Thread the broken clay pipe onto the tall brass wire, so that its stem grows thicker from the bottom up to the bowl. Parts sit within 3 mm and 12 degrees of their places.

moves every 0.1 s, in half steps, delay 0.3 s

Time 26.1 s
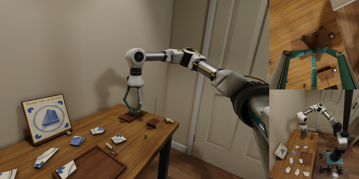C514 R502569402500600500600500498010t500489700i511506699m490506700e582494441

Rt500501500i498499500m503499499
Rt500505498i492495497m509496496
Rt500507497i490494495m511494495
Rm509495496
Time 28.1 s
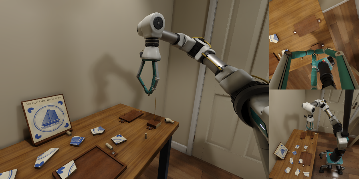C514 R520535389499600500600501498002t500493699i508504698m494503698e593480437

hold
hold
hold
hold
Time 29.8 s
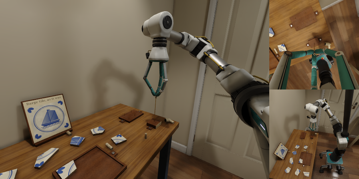C514 R526537384500600500600500498002t500493699i508504699m494503699e595480437

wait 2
R501514496i489494495m509498497
R501532496
R501558496
R501578497
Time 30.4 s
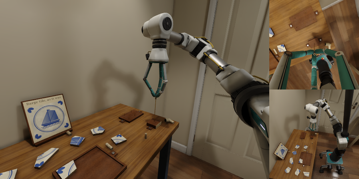C514 R526538384500600500600500498002t500493699i508504699m494503699e595480437

R501590497e496534518
R503596497
R503592497
R503584495
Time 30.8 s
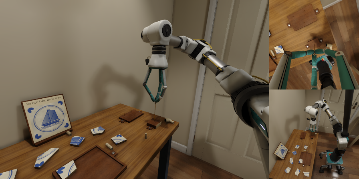C514 R526546384500600500600500498002t500493699i508504698m494504699e595483439

R501564497
R501544496t500505498i492496497m506498498
R501522497t500502499i497498499m502499499
Rt500499500i501500500m499500500
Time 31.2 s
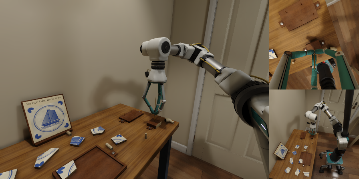C514 R526561384500600500600500498002t500493699i508504698m494504699e593489441

R501502497t500498500i501500500m499501500
Rt500498500i501501500m499501500
Rt500498500i502501500m498502500
Rt500494500i505503500m495503500
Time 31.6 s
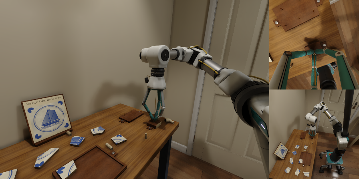C514 R526567384500600500600500498004t500492699i509505699m493504699e592491443

Rm494503500
Rt500496501
Rt500498501i501501501
hold
hold
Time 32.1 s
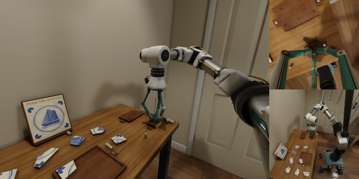C514 R526567384500600500600500498016t500486699i513508699m488507699e592491443

R501484497
R501466497e507490496
R499432498e511476490
R499402496e511466483
R499378496e515460482
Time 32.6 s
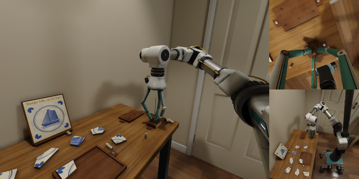C514 R526567384500600500600500498020t500484700i515509700m486508699e592491443

R500368494e514456478
R494374483
R486392465
R470444436
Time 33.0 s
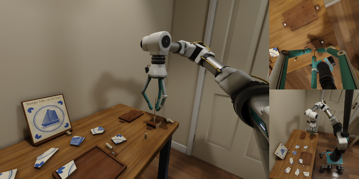C514 R526552384500600500600500498020t500484700i515509700m486508699e594486440

R460496412
R452538396e413482456
R449560393e411488454
R458576407
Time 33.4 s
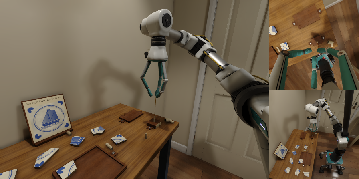C514 R523536378500600500600500498020t500484700i515509700m486508699e592478435

R469590426
R480602454
R491604473
R498590488e473534509
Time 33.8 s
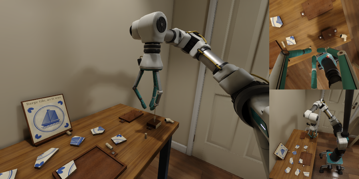C514 R515546362500600501600500498020t500484700i515509700m486508699e577475427

R501570496e484526510
R501540497
R501520497
hold
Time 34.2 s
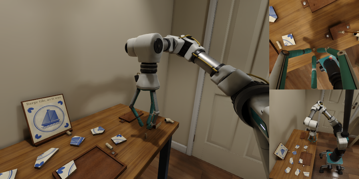C514 R513563358500600500600500498020t500484700i515509700m486508699e569480426

hold
hold
R503510495
R503522495
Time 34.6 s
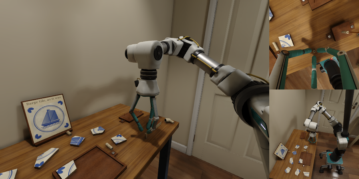C514 R513567358500600500600500498020t500484700i515509700m486508699e568481426

R503530495
R503530495
R503522495
hold
hold
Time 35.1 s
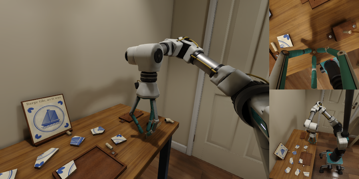C514 R513569358500600500600500498020t500484700i515509700m486508699e567482427

Rt500503500i497498500m501499501
Rt500505500i495497500m503498501
Rt500505500m504498500
Rt500502499i497498499
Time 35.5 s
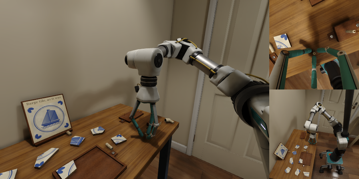C514 R514572357500600500600500498020t500484700i515509700m486508699e566483427

Rt500506498i492495497m508496497
Rt500500501i500499500m501500500
Rt500503500i496498499m504498499
Rt500507497i491495496m508495496
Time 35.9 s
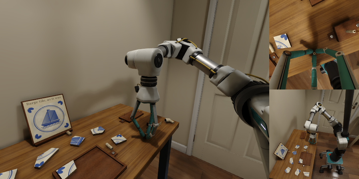C514 R514572357500600500600500498010t500489699i510506699m489506699e566483427

Rt500509496i489494495m510494496
hold
Ri491494496
hold
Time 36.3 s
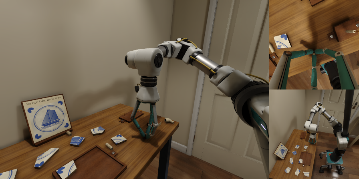C514 R514572357500600500600500498005t500491699i507504699m492505698e566483427

hold
R499480498
R503460501
R506426513
R516400528i492493496e553474512
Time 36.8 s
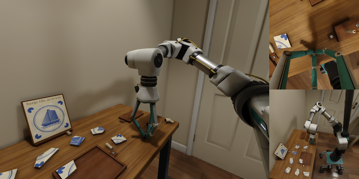C514 R514572357500600500600500498004t500492698i506505698m493505698e566483427

R525384549e573474522
R533382565e584480529
R538382576e589488533
R540386579e584494531
